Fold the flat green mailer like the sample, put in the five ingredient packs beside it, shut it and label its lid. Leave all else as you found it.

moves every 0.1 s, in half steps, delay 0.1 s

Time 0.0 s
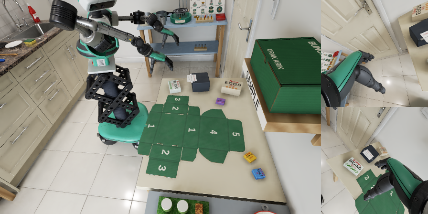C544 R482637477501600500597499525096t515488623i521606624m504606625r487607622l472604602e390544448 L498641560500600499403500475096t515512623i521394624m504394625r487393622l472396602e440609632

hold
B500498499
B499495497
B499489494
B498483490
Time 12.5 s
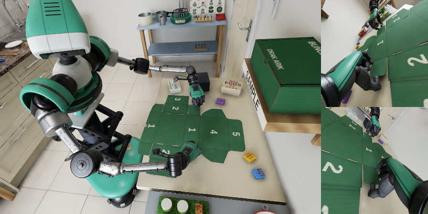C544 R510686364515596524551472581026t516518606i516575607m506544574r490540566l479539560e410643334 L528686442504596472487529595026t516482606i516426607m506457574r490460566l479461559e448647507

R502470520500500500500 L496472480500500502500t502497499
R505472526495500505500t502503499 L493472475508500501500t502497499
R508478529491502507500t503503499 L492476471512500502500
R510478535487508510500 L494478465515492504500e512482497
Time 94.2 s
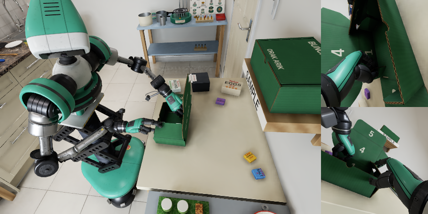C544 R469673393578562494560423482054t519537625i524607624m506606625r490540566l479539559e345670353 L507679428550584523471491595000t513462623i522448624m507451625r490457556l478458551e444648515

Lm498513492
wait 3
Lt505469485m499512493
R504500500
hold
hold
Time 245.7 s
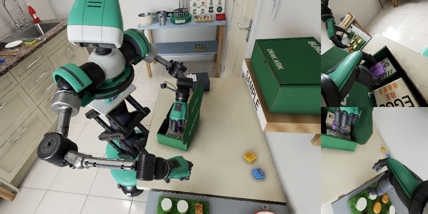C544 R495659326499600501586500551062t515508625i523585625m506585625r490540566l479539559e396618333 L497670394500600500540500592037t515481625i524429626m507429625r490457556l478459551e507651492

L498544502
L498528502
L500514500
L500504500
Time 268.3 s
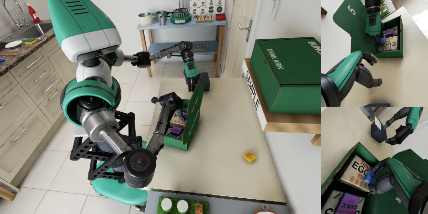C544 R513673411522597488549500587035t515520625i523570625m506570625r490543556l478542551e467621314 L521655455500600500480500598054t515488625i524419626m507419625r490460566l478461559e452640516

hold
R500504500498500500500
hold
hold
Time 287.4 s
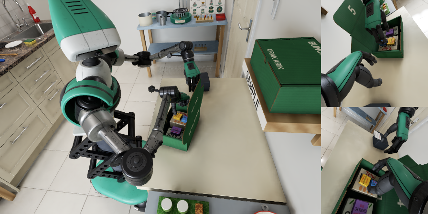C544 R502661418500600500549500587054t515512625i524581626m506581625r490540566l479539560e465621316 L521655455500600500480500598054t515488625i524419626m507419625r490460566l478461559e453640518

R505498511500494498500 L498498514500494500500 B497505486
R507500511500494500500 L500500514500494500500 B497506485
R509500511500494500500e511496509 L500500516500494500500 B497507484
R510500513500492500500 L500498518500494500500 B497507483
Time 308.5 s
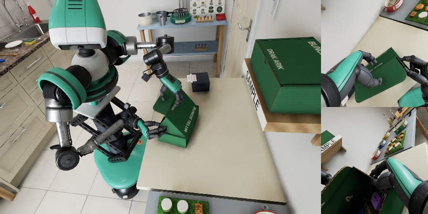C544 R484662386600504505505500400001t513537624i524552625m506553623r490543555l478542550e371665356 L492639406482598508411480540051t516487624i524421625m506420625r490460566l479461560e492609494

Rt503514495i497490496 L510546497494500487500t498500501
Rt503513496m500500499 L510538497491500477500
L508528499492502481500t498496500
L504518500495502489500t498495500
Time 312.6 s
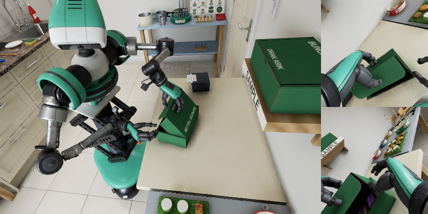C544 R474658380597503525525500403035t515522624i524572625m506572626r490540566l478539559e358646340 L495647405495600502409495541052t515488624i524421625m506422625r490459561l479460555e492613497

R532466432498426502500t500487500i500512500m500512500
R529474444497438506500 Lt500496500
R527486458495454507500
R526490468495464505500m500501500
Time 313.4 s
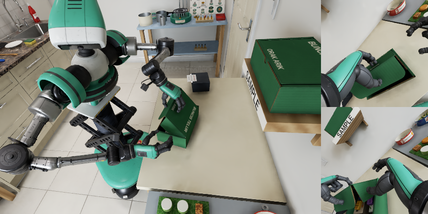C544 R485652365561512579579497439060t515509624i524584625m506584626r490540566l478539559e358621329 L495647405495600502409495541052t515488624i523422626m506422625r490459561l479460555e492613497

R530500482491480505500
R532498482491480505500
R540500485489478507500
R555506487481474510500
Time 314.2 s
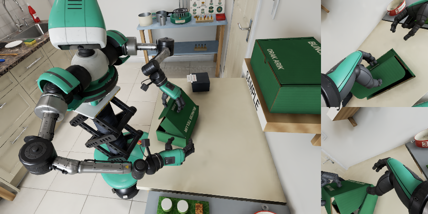C544 R504655361527538589596497472060t515509624i524584625m506584626r490540566l478539559e384615326 L495647405495600502409495541052t515488624i523422626m506422625r490459561l479460555e492613497

R581520536467470508500
R571522554468474506500
R561524571470478504500
R557524582472482502500 L502502500
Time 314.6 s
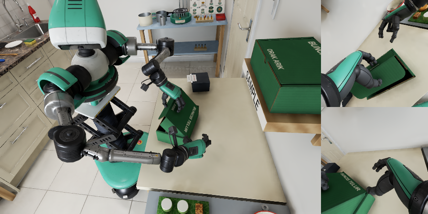C544 R521661372503561579600499497060t515509624i524584625m506584626r490540566l478539559e414610337 L495647405495600502409495541052t515489624i523422626m506422625r490459561l479460555e492613497

R553526588474482499500
R547526583478484499500
R539526574480486499500
R523526556484490500500
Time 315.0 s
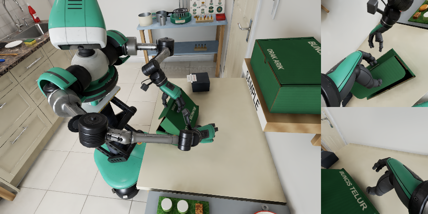C544 R531667389494574567600500509060t515509624i524584625m506584626r490540566l478539559e429610349 L495647405495600502409495541052t515489624i523422626m506422625r490459561l479460555e492613497

R505526538
R490526519496498500500
R483528512
R485520506
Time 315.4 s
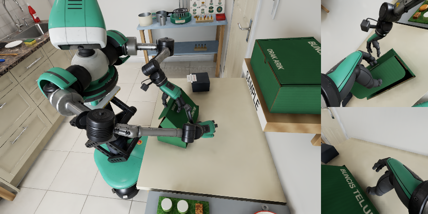C544 R530673395492577564599501512060t515509624i524584625m506584626r490540566l478539559e431611351 L495647405495600502409495541052t515489624i523422626m506422625r490459561l479460555e492613497

hold
hold
L502504500
L496514502497498492500
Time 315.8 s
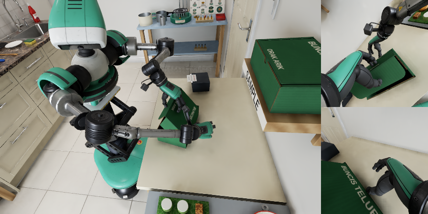C544 R529674395492577564599501512060t515509624i524584625m506584626r490540566l478539559e430611350 L495647405495600502409495541052t515489624i523422626m506422625r490459561l479460555e492613497

L493526505492498483500
L491534505491498479500
L491536505491498479500
L489536505491500479500e497512510
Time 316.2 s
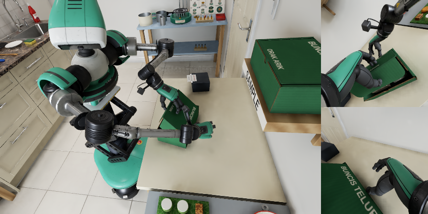C544 R529674395492577564599501512060t515509624i524584625m506584626r490540566l478539559e430611350 L493653406508600496409509539052t514489624i523422626m506422625r490459561l479460555e492617499

L487536506491500477500t500494500r500500499l500500499e497512508
L487534506489500477500t500493500e497516506
L487532506491500479500t500490500i501501500m500502500r500499498l500499498
L493522505494500487500
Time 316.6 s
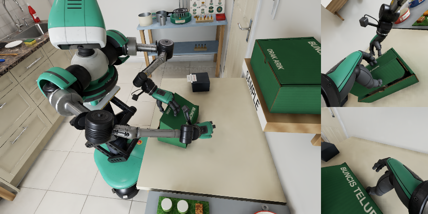C544 R529674395492577564599501512060t515509624i524584625m506584626r490540566l478539559e430611350 L490659407525596489412527538053t514489625i524422625m506421625r490459560l478460554e491619501

R502500500 Lt500492499
Lm500503499
L502504500r500500499
Lt500494500
L500504500
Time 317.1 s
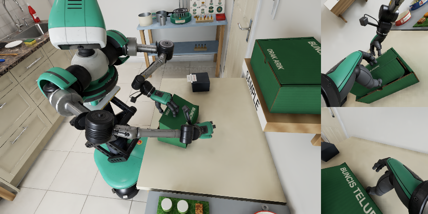C544 R529674395492577564599501512060t515509624i524584625m506584626r490540566l478539559e430611350 L490660407527596488412529538052t514488624i524421626m507420625r490458558l478459553e491620501

hold
L496504502502500504500t500492500
L494504503503500506500
L492504503505500509500i499503499
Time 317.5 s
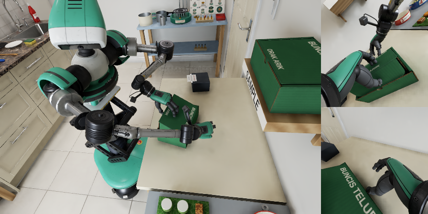C544 R529674395492577564599501512060t515509624i524584625m506584626r490540566l478539559e430611350 L489660408526596489412528538054t514488625i524420626m507419625r490458558l478459553e491620501

L492504503508500515500t500493499m499506499r500500501
L492510503509502521500t500495499i499505499m499507499l501501501
L492518503511502525500t501496499i500504500m500505500
L496526502514500531500t501496500i500505500m500507500
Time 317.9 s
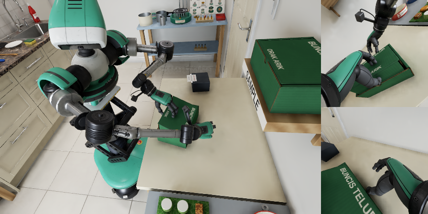C544 R529674395492577564599501512060t515509624i524584625m506584626r490540566l478539559e430611350 L487661408514599493409516539047t515483624i524422625m506420625r490458559l479460554e491620501

L500528500514500534500l500499499
L502526500512500529500t500499500e500504496
L502522500508500519500t500501500i500499500m500498500r500500501l500500501e500502496
L500514500505500509500t500506500i500496500m500495500r500501503l500501503e500502496
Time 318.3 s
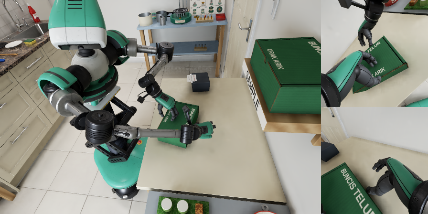C544 R529674395492577564599501512060t515509624i524584625m506584626r490540566l478539559e430611350 L487667409493600503409493540040t515480624i524424625m506426625r490458559l478459553e490622500

Li500495501m500495501l500501503
L498506500500500502500i500495501
Li500495501r500500502l500500502
Lr500500502
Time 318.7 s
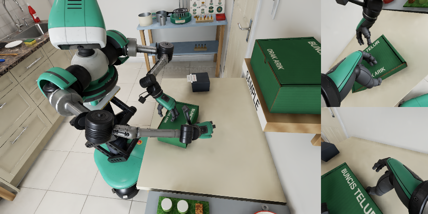C544 R529674395492577564599500512060t515509624i524584625m506584626r490540566l478539559e430611350 L486667409491600503409490540048t515486624i523423625m506422625r490459562l478460556e490622500

L502500500500500500500i501494501m501498500r500500502
Lr500500502l501500501
Lr500500502
Li501495500l500500501
Lm500501500l500501501
L502504498
L502508498502500500500
L502512500
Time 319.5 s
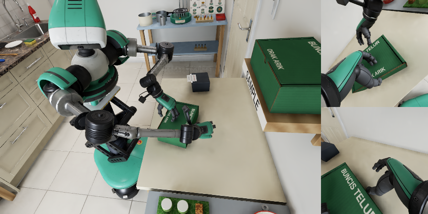C544 R529674395492577564599501512060t515509624i524584625m506584626r490540566l478539559e430611350 L486667408491600503409490540050t515486624i524421625m507421625r490459566l478461559e490622500

L502512500
L502512500502498502500
Li501494501
Li501493501m499499501
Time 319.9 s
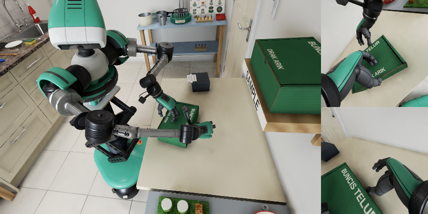C544 R529674395492577564599500512060t515509624i524584625m506584626r490540566l478539559e430611350 L487667408491600503408491539049t515486624i524422625m507421625r490459566l478461559e490622500

R503494494 L502502502502500498500
R512476480498500498500 L505472509497500488500
R509460463494502499500 L517450520494500481500m500499500
R478454452486502498500 L537454540492500481500i499502500
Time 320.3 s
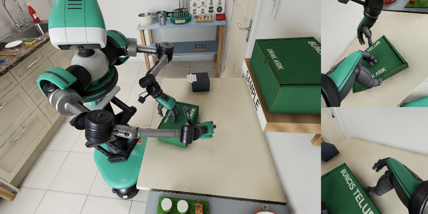C544 R531671392493577563599500512060t515509624i524584625m506584626r490540566l478539559e430608350 L488663410497600501408497539053t515486624i525416626m506420626r490459566l478461559e491620502

R447458446482500498500 L554474558494500485500i499505499e496478579
R436462441479500497500 L563484567494500487500
R436464441478500499500 L565486566495500489500m500501500
R436464441478498499500 L565488564495500489500
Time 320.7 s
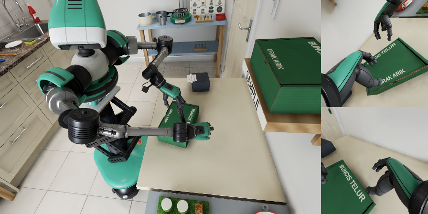C544 R520662380495586551599499511060t515509624i524584625m506584626r490540566l478539559e417595340 L500658422509600496408509539051t515486624i524420625m506420626r490459566l478461559e488617520

R438464443480498499500 L562488563497500488500
R443468447480498499500 L558488559497500488500
R452472456484498500500 L548490548497500490500
R468482470490500499500 L532494532497500492500
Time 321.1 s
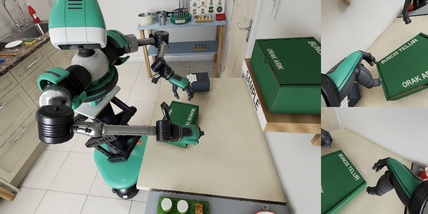C544 R509656369496592539599499511060t515509624i524584625m506584626r490540566l478539559e407586335 L512655433516599494409517539050t515486624i524420625m506421626r490459566l478461559e484615532

R484492484494500501500 L518498518e490490519
R493498493
hold
hold
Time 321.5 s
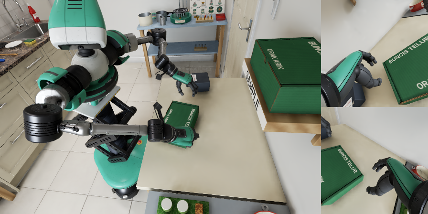C544 R504654364496594534599500511060t515509624i524584625m506584626r490540566l478539559e402583334 L517655438519598492410521539050t515486624i524420625m506421626r490459566l478461559e481614537

hold
B493500500
B480500501
B466500501
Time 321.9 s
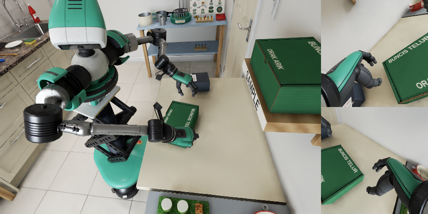C544 R503655365495594535599501511060t515509624i524584625m506584626r490540566l478539559e399583335 L515656438518598493410520539050t515486624i524420625m506421626r490459566l478461559e478614539

B459499501
L491492505 B463499500
B478500500
hold
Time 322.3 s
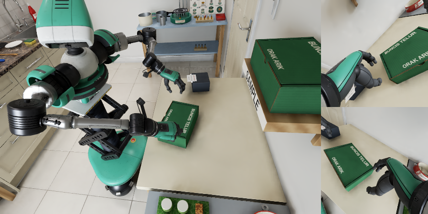C544 R486652372497594534599499511060t515509624i524584625m506584626r490540566l478539559e386583341 L498653446520598492410522538050t515486624i524420625m506421626r490459566l478461559e464614545

R515512494500500502500
hold
hold
hold
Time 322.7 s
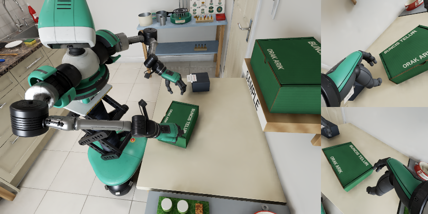C544 R490655371496594534599501511060t515509624i524584625m506584626r490540566l478539559e387583341 L502655445519598492410520539050t515486624i524420625m506421626r490459566l478461559e465614545

hold
hold
R504502500
hold
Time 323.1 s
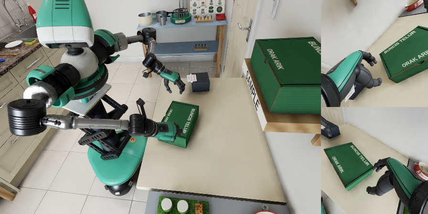C544 R488654371496594534599500511060t515509624i524584625m506584626r490540566l478539559e386583341 L501655445519598492410521539050t515486624i524420625m506421626r490459566l478461559e465614545

hold
Li500499501
Lt499506501i498492502m500511495
R500502500 Lt500515501i496483501m499526480
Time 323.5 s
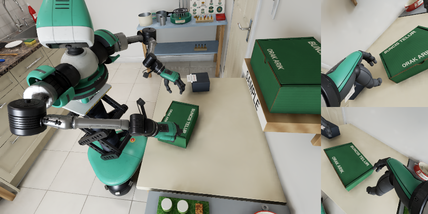C544 R488653371496594534599500511060t515509624i524584625m506584626r490540566l478539559e386583341 L501655445519598492410521539052t515488624i523417626m506424624r490459566l478461559e465614545

Lt500521500i494482499m500532461
Lt501515499i494486498m501521458
Lt500511497i495490497m501508472
Lt500506498i498495498m500501490
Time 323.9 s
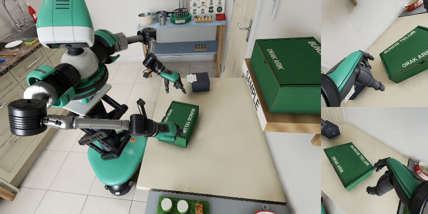C544 R488654371496594534599500511060t515509624i524584625m506584626r490540566l478539559e387583341 L501655445519598492410521539067t515508624i516397625m506456578r490459566l478461559e465614545

Lm500501496
hold
hold
L511500511499496492500t500492502i500507502
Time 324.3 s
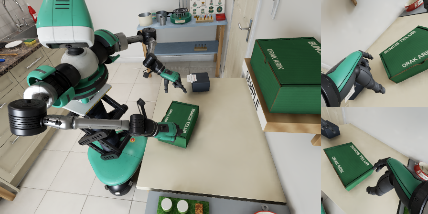C544 R488654371496594534599500511060t515509624i524584625m506584626r490540566l478539559e387583341 L501655445519598492410521539072t515512623i515395623m506457574r490459566l478461559e465614545

L521500524498492486500t500486502i500514502
L526500529498490484500t500484501i500517501
L526502529496488482500t500488500i500513500
L528502527496488482500t500490500i500511500
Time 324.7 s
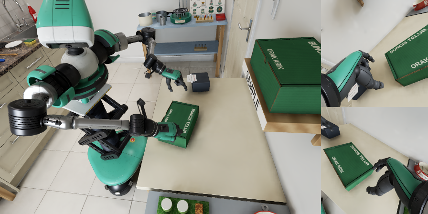C544 R488654371496594534599500511060t515509624i524584625m506584626r490540566l478539559e387583341 L506655450531595492410531531046t515495625i515413625m506457574r490459566l478461559e462615548

L526500527498490482500t500488500i500513500
L524502529498490482500t500487500i500512500
L520502532498488482500t500490500i500511500
L516504532498488484500t500491500i500505500
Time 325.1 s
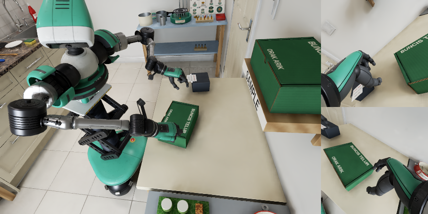C544 R488654371496594534599500511060t515509624i524584625m506584626r490540566l478539559e387583341 L512655457543590493413543523024t515482625i516427625m506457574r490459566l478461559e460616551

L514504534498490482500t500502500i500501500
L509506537498490482500t500496499i500507499m500500499r500500499
L505506540498488482500t500498500i499502500m500499500r500501500
L499506540498488482500t500495499i500503499
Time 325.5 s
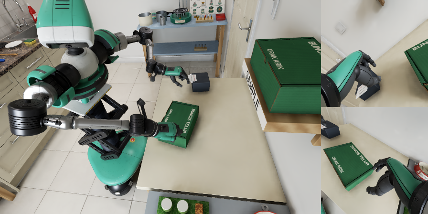C544 R488654371496594534599500511060t515509624i524584625m506584626r490540566l478539559e387583341 L515656463553584495417553517019t515478624i516432625m506457573r490459565l478461559e457617554

L497508543496488482500t501489498i501509498m500500498r500500498l501500498
L494510545496488482500t500499500i500499500m500500501r500500501l501500500
L490510546498488480500r500500501l500500501
L486510548498488480500
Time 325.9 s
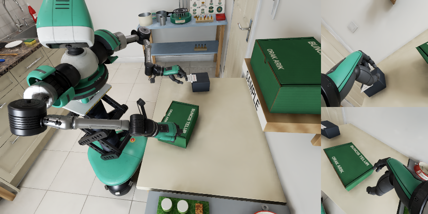C544 R488654371496594534599500511060t515509624i524584625m506584626r490540566l478539559e387583341 L514657473565576498424564508012t515472624i516435625m506456573r490460565l479461559e453617559

L484510548498488482500
L486510550498488482500
L486512548498488480500
L485512544498488482500
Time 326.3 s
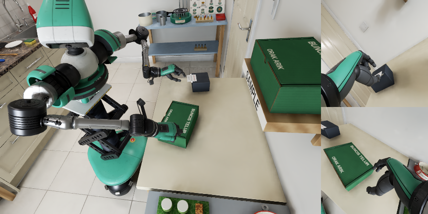C544 R488654371496594534599500511060t515509624i524584625m506584626r490540566l478539559e387583341 L511660485576565503435576499016t515475624i515431625m506456575r490460566l478461560e447618563

L489510538498490486500
L493506527499494490500
L496502517499496494500
hold
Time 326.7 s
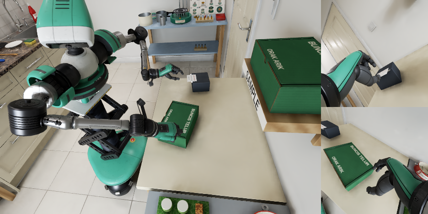C544 R488654371496594534599500511060t515509624i524584625m506584626r490540566l478539559e387583341 L510661491581559507441581495016t515475624i515431625m506456575r490460566l478461560e446618565

hold
L500500500
hold
L502504500500500498500
L512524497501500490500e520514481
L523544493502500482500
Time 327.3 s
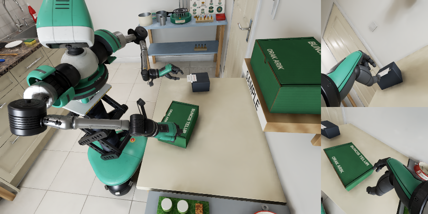C544 R488654371496594534599500511060t515509624i524584625m506584626r490540566l478539559e387583341 L510661491581558507442581495016t515475624i515431625m506456575r490460566l478461560e446618564

L531548492502500482500
L530540496502500486500
L528522500501500492500
R498498500 L529508502
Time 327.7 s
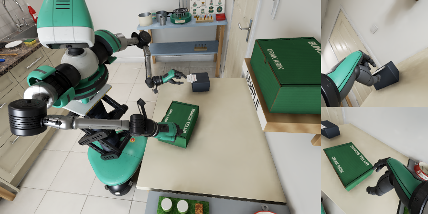C544 R489654371496594534599500511060t515509624i524584625m506584626r490540566l478539559e387583341 L516670490587548508452588496016t515475624i515431625m506456575r490460566l478461560e451625558

L529502502
L527502503
L516502502
hold
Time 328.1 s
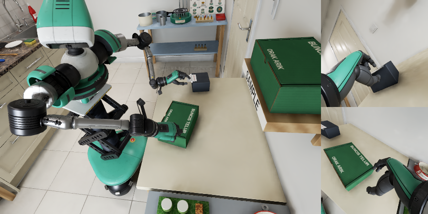C544 R488654371496594534599500511060t515509624i524584625m506584626r490540566l478539559e386583341 L522671491588547508453588496016t515475624i515431625m506456575r490460566l478461560e452626557

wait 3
Lt500497500i500501500
Lt500495500i500503500
Lt500495500
Lt500496500i500504500
